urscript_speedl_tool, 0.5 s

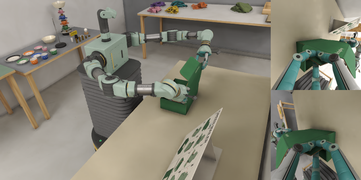R 218 693 896, 48 64 60, -72 68 -14, 0, tips 0 -6 146, 7 4 146, -9 6 147. L 385 693 1189, -27 64 -72, 24 -68 -70, 0, tips 0 6 146, 7 -3 146, -9 -6 147. Base. Camera 878, -5 58 82, 100 8 0

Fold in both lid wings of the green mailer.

speedl(in_tool([-0.021, 0.013, -0.001, 0.12, 0.16, 0.11]), a=5) # right
rq_move(255) # right
set_thumb([0.000, 0.000, 0.000]) # right
set_index([0.000, 0.000, 0.000]) # right
set_middle([0.000, 0.000, 0.000]) # right
speedl(in_tool([-0.022, -0.015, -0.001, -0.12, 0.16, -0.11]), a=5) # left
rq_move(255) # left
set_thumb([0.000, 0.000, 0.000]) # left
set_index([0.000, 0.000, 0.000]) # left
set_middle([0.000, 0.000, 0.000]) # left
set_base([0.000, 0.000, 0.000])
